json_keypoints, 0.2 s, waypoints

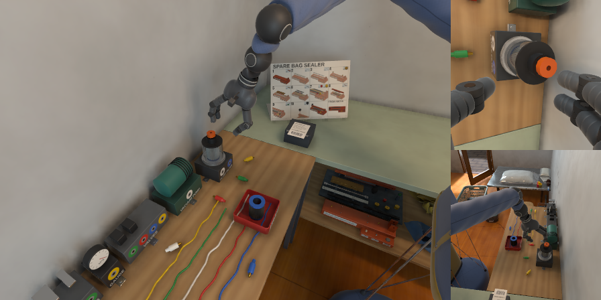R 820 -42 255, 40 9 -91, 91 6 40, 69, tips 0 -47 177, 15 45 178, -15 45 178. Camera 399 527 725, 46 -61 -64, -82 -57 -5
{"arm": {"points": [772.9, -53.3, 364.6, 779.5, -44.6, 237.0, 861.3, -39.5, 273.0], "thumb": [0.0, -46.8, 176.7], "index": [15.2, 45.0, 178.2], "middle": [-15.2, 45.2, 178.2]}}

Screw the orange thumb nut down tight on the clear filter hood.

{"arm": {"points": [740.1, -61.4, 362.8, 762.9, -52.4, 237.1, 838.8, -40.9, 283.8], "thumb": [0.0, -47.2, 176.7], "index": [15.2, 45.4, 178.2], "middle": [-15.2, 45.5, 178.3]}}
